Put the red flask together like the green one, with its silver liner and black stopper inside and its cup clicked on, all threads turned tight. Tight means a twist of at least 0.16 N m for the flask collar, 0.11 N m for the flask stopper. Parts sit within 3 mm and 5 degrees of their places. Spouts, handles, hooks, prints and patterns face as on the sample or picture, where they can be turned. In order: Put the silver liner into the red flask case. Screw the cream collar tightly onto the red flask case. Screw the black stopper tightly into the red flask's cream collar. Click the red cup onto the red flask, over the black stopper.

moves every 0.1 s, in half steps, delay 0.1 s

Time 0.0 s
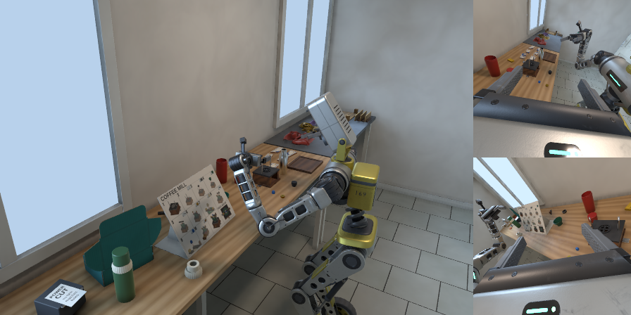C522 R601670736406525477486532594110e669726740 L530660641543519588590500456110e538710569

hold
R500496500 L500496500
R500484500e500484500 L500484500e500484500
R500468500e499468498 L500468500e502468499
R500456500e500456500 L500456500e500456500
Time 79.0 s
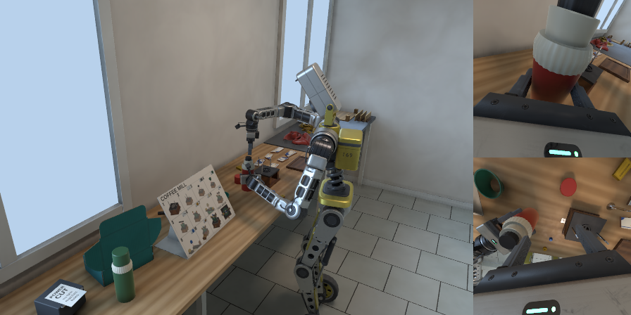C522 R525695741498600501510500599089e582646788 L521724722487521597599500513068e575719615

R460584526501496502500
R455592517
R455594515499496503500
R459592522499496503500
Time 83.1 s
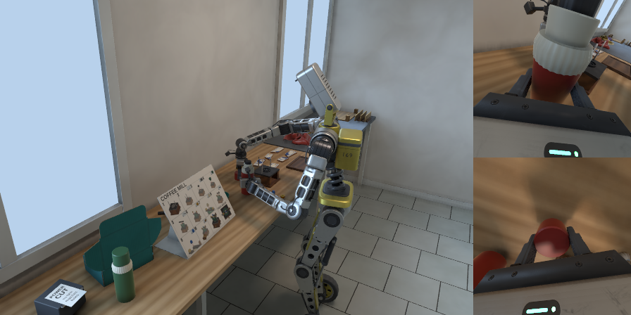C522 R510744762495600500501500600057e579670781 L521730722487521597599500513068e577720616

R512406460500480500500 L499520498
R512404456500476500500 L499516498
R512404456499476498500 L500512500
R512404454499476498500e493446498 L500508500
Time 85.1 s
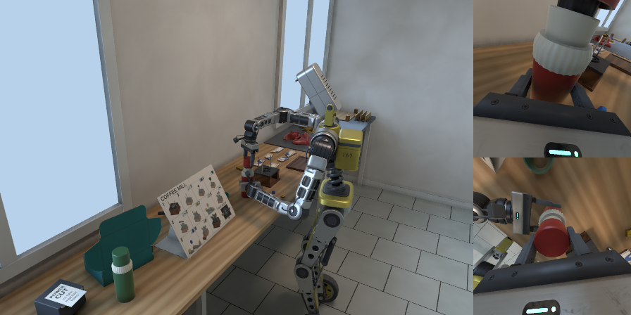C522 R522704719495600498448499585057e572649774 L521735722487520597599500513068e578721617

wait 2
R498502501
R498508501
R498518501
R498526501
R500530500
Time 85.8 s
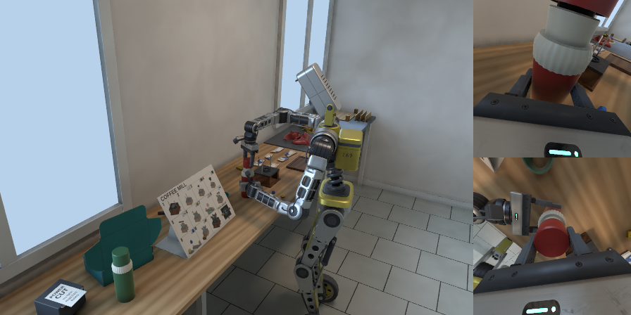C522 R522706719495600498448499585057e572650774 L521735722487521597599500513068e578721617

R500532500
R500530500 L502504499500500500500
R500526500
R500534500
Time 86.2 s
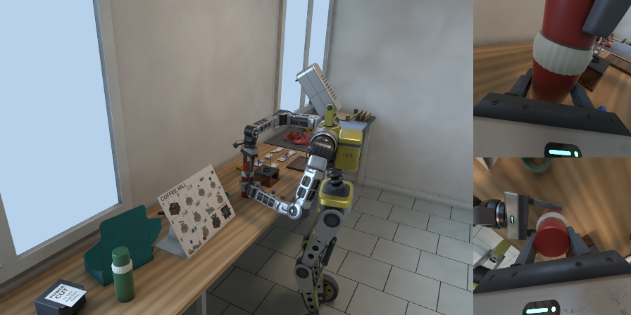C522 R522712719495600498448499585057e572653774 L521735722487520597599500514068e578721617

R500542500
R502546499
R503548501
R503546501
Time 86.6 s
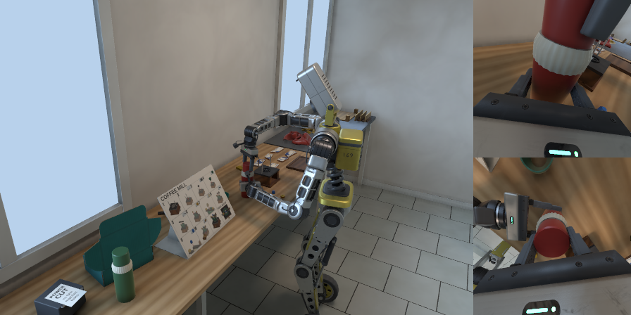C522 R521713718494600497448499585058e572654774 L521735722487521597599499514068e578720617

hold
hold
R504538501
R504532501
R504520501
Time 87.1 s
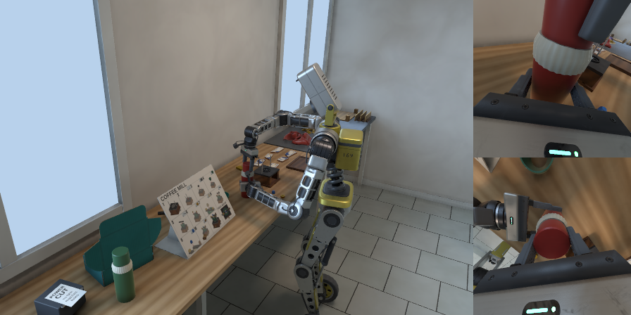C522 R521713719493600497448499585057e572654774 L521735722487520597599499514068e578721617

R504506501
R504500501
R503494501
hold
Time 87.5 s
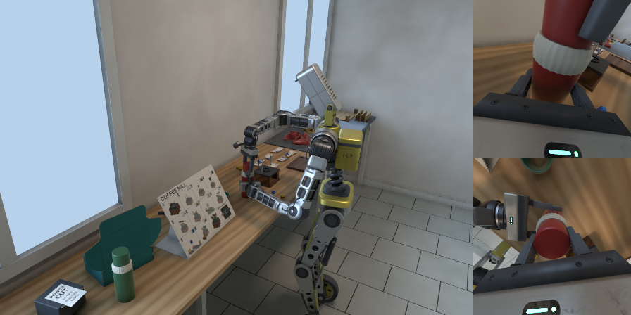C522 R521713718494600497448499585057e572654774 L521735722487520597599500513068e578721617

R500494500501498497500
hold
L499504498
hold
R503496501
R503498501501500497519 L499504498498500501532
hold
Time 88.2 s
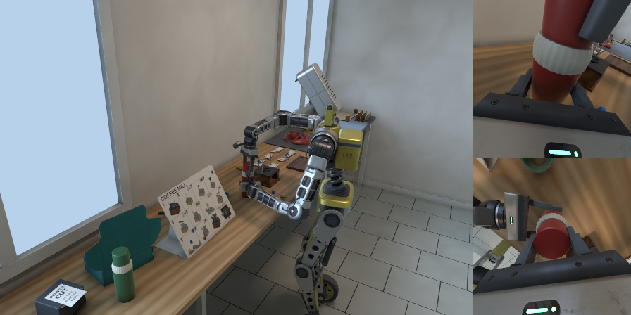C522 R522713719494600498448499585057e572654774 L521734722487520597599499514068e578721617

R500500500
hold
R503502501500500500500
R505494502 L501500496
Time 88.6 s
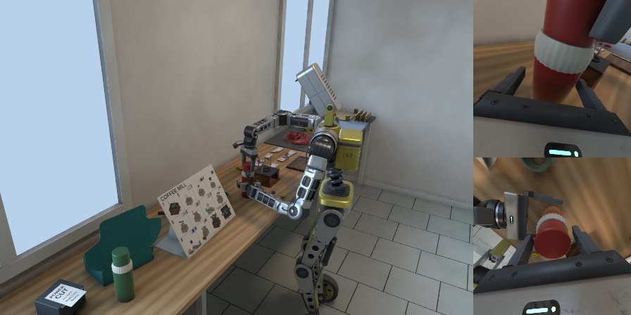C522 R522713719495600498447499585076e572653774 L521735722487521597599499514100e578721617

R508484506 L502498489
R516470509 L502496476
R523456513 L505494465
R532444519 L507492453
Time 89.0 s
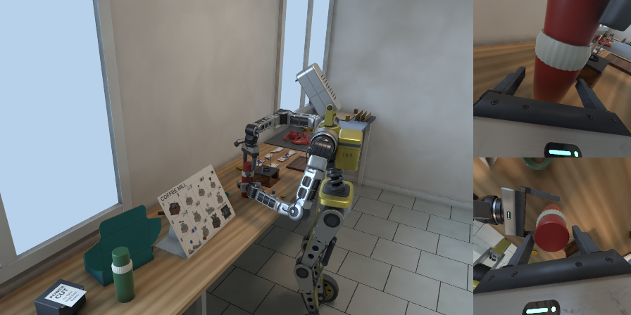C522 R524709720495600498448499585076e573652776 L521735719487521597599500514100e579720615

R538440525 L509488444
R545438527 L508482436
R548440528 L508478432
R537454523 L510474429
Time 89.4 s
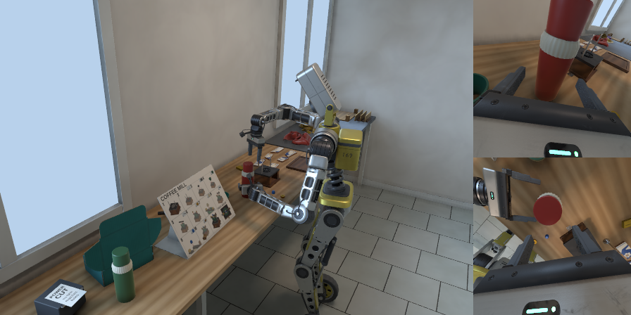C522 R532696725495600498448499585076e578645783 L523732707487521597599500514100e583718604

R524472515 L510470431
R511488507 L505476447
L504486467
L501494485
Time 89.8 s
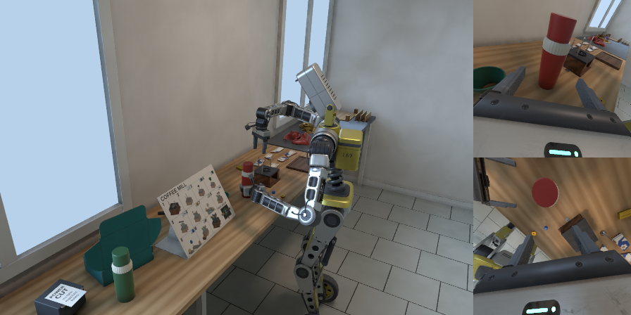C522 R538689728495600498448499585076e582642788 L525726694487521597599500514100e587713593

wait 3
L500500500
hold
R500502500
hold
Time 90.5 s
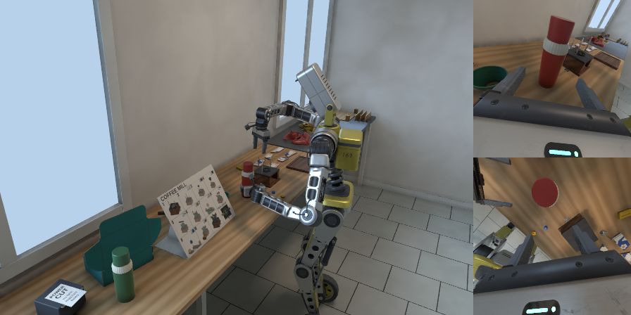C522 R538689728495600498448499585076e582642788 L525725691487521597599500513100e587712591

hold
hold
hold
hold
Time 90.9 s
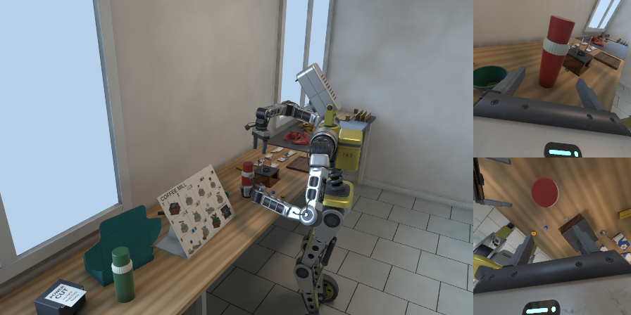C522 R538689728495600498448499585076e582642788 L525725691487521597599500514100e588712591

hold
hold
hold
hold
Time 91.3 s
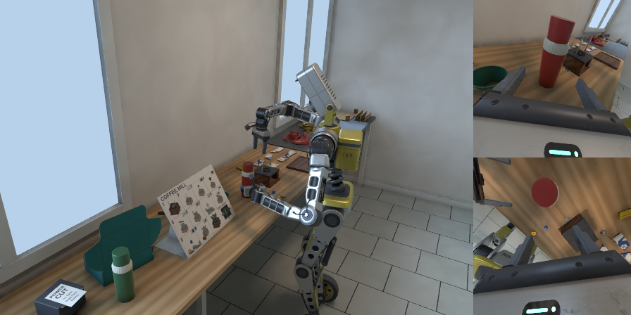C522 R538689728495600498448499585076e582642788 L525725691487521597599500514100e588712591

done
